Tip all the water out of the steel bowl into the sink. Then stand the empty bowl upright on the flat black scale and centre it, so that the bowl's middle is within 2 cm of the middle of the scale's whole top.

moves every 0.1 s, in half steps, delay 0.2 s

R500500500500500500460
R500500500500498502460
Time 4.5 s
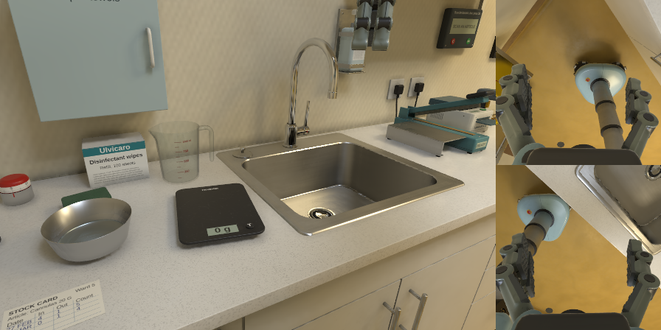C524 R545504373500600501533500594104e609400381 L430544255500600500532500595104e503509231

R496502501497492506460 L500498500
R491506507494484511460
R484508512491476519500
R480514513490468527500
R476520515491460531500
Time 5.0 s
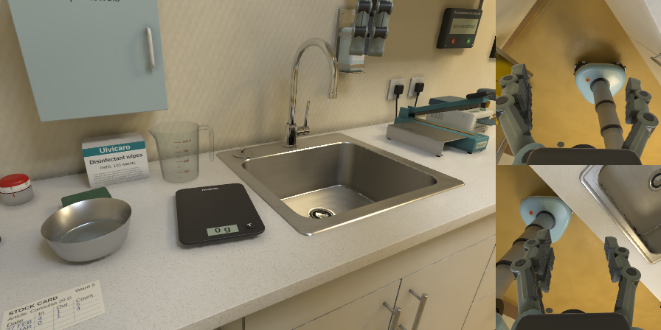C524 R542505374492600496522506597050e615409389 L430544255500600500532500595104e503509231

R471524516495460532500
R470524514498464530500
R466526513502466529500 L500500498
R460532512506466529500e516670514 Le502502500
R454536513510468530500e502654500 Le500500500
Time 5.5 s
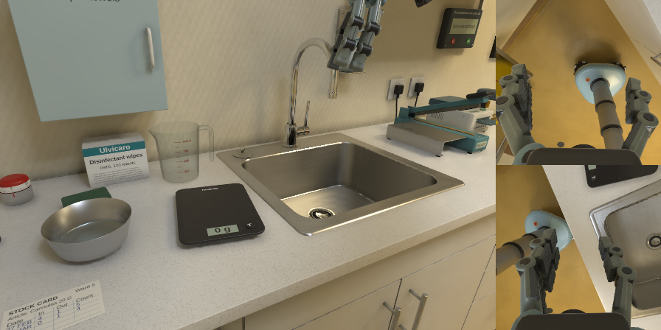C524 R535512378468593484485511598051e631451404 L430544255500600500532500595104e503509231

R447538516512472530500
R441542518516474527500
R433546514519478525500
R426548511519482521500
R420552510520484517500
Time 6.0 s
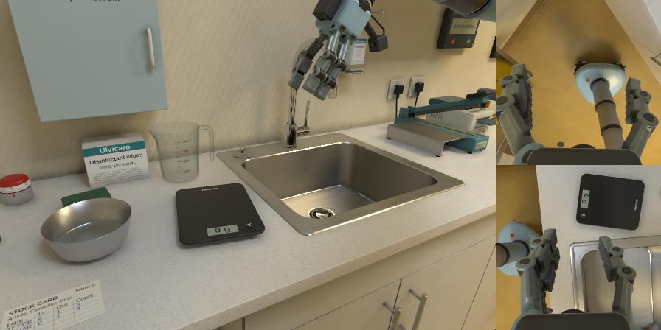C524 R520523382450585483458493590051e625496398 L430544255500600500532500595104e503509231

R412554505522486515500
R405558500523488511500
R400560491523488505500
R396560481524488500500
R395558470525486496500
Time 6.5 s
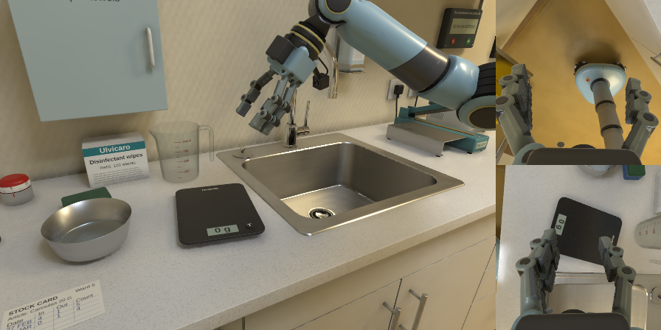C524 R496539383443581490447472580051e598529374 L430544255499600500532500595104e503509231

R397554461527484492500
R400548453530484490500
R401542447534480489500
R405538446536478489500
R413534447538476489500
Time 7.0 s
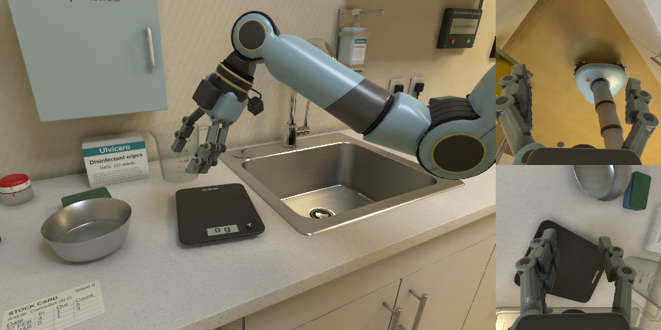C524 R468553371450587502432459561051e567532345 L430544255499600500532500595104e503509231

R426530455535478493500
R442528469529482496500
R460526482521488497500
R481524493510494499500
R494518501504498501500
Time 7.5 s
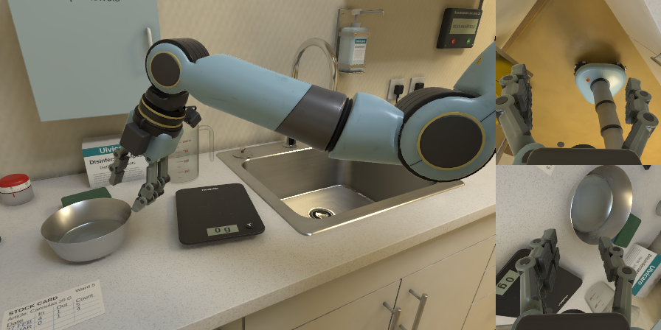C524 R449562360455588517419452534051e551524330 L430544255500600500532500595104e503509231

hold
hold
R502500502
hold
R500502502
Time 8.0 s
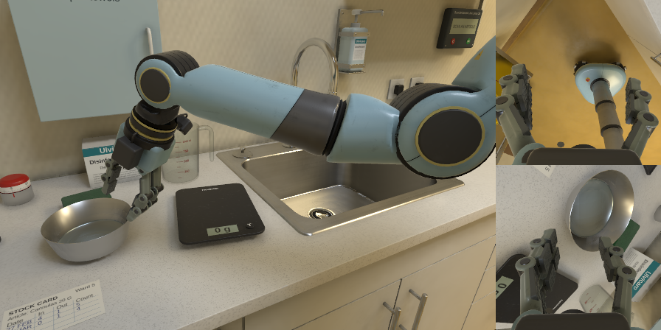C524 R448564360455587518419451532051e551523329 L430544255500600500532500595104e503509231

R498510502
R493522503
R489538504
R487552506502500502491
R485558506
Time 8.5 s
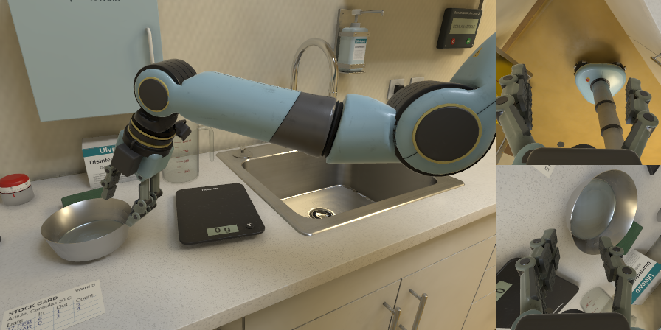C524 R447569361455587518419451532051e550522330 L430544255500600500532500595104e503509231

R487556506500500502485
R489544504
R493534503500500500497
R494522501
R498512500
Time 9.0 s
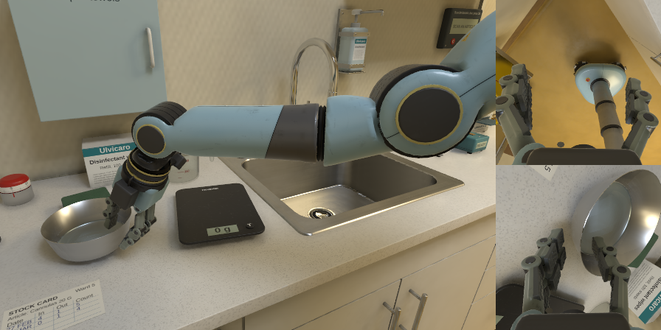C524 R443583362454587518419451532032e546518333 L430544255500600500532500595104e503509231

R500504500
hold
hold
R500498500500500500468
hold
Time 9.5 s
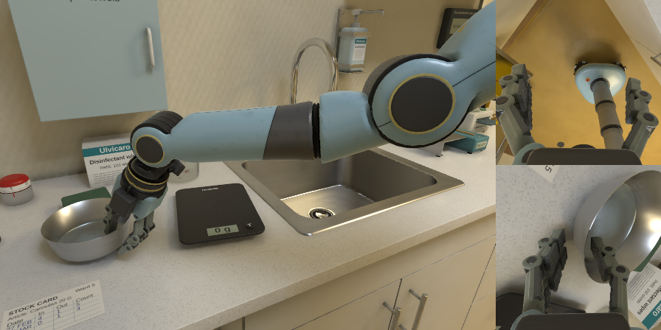C524 R443584362454587518419450532032e545516334 L430544255500600500532500595104e503509231

hold
R502498500
hold
hold
R500496500
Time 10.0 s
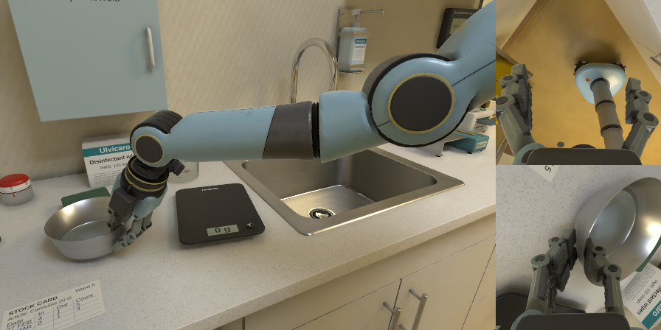C524 R443584362454587518419451532005e545516334 L430544255500600500532500595104e503509231

R500492500
R500484500
R500472500
R502460498
R502448498
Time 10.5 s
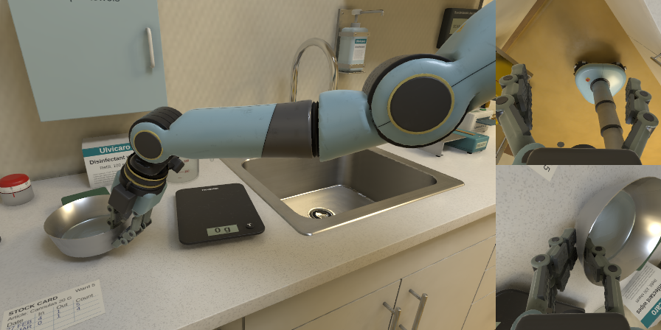C524 R443581362455587518419451532005e545517333 L430544255500600500532500595104e503509231

R500442498
R500446500
R502456500
R502470500
R500482498
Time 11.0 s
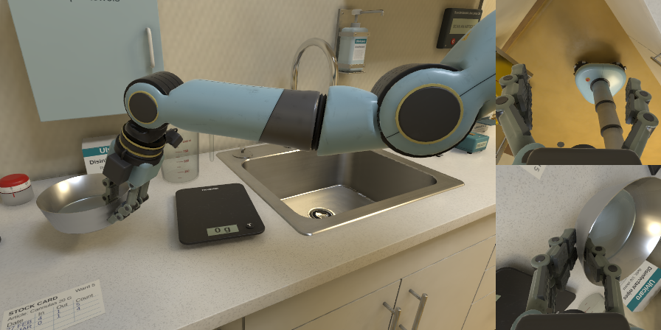C524 R443569362454587518419451532005e547519332 L430544255500600500532500595104e503509231

hold
hold
hold
R510496503502504502500
R519496509502508502500
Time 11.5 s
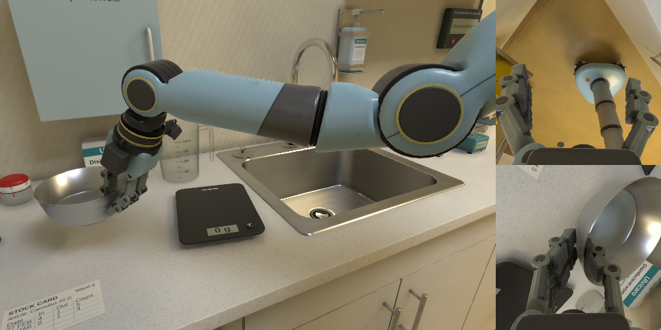C524 R443567362454587518419451533005e546518332 L430544255500600500532500595104e503509231

R532496517500512502500
R545494527500518502500
R563496538500526502500
R578496546502532502500
R589498556502538502500
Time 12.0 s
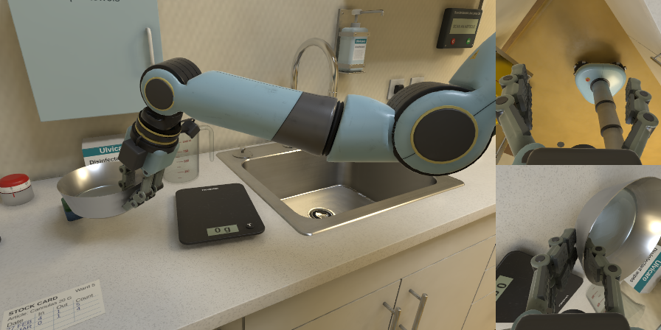C524 R453566368457587524425450544005e554526332 L430544255500600500532500595104e503509231

R594500564500540502500
R597502569500542500500
R595502571500542500500
R592504572500542500500
R592504574500542500500
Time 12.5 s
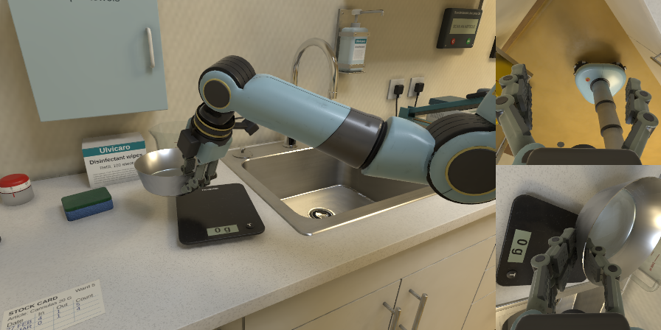C524 R480567386469587539449450570005e569536337 L430544255500600500532500595104e503509231

R592508578502542500500
R589510580502542500500
R585512579502544500500
R583514581502544500500
R581518583500544500500
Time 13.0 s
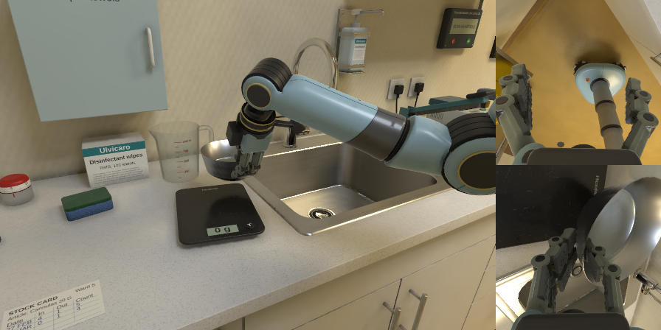C524 R503570407486587548480450585005e582538350 L430544255500600500532500595104e503509231

R579520582500544500500
R575524584502544498500
R573528583502544498500
R565532582502546502500
R559538579503546507500
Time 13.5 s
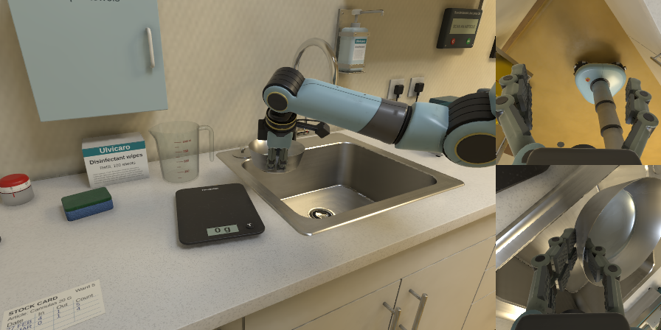C524 R523577430507587548516451586005e590533365 L430544255500600500532500595104e503509231

R546544569508540513500
R532548557513534522500
R517546537520522529500
R503538521523512534500
R495528507523504536500
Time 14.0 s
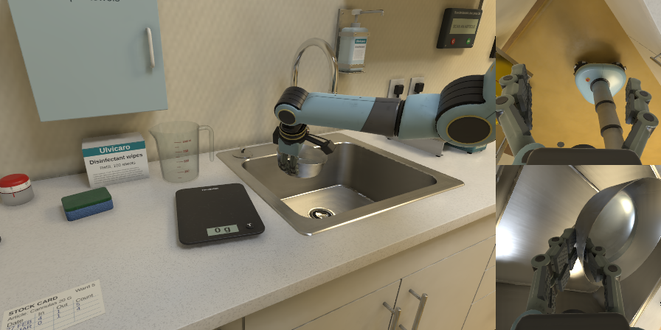C524 R532590446506584554551451571005e593529371 L430544255500600500532500595104e503509231

R492520503523500536500
R492516503522500531500
R492512501520500529500
R492508501520500529500
R492506501520498529500
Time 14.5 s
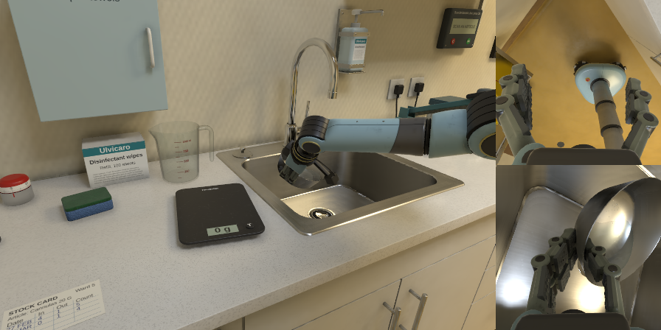C524 R531595448485572567565456562004e604534367 L430544255500600500532500595104e503509231

R492502501520498529500
R492498499520500529500
R492492499520500527500
R492484501520500527500
R492474501520500529500
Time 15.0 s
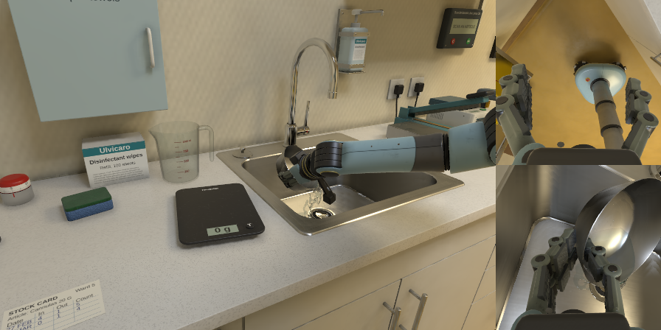C524 R529596449468553579576465555004e609537363 L430544255500600500532500595104e503509231

R494464501520500529500
R493454503520500529500
R493444503520500531500
R493432503521500533500
R495424505525502536500
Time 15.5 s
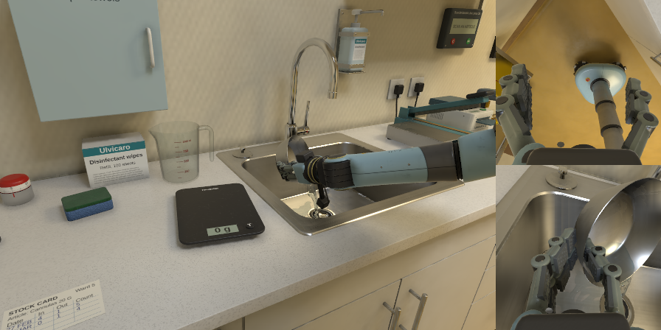C524 R526586450456528586584478550004e613538361 L430544255500600500532500595104e503509231

R493418505527502538500
R493416503525500538500
R493422503523500536500
R496436501522500531500
R498456500515500522500
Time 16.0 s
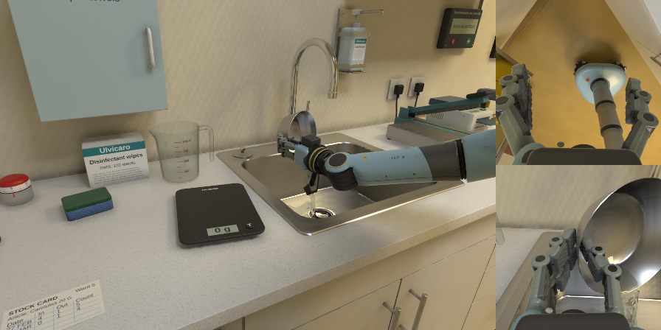C524 R525565451453493588588497547004e613538361 L430544255500600500532500595104e503509231

R498472500508500513500
R500486500505500507500
hold
hold
hold
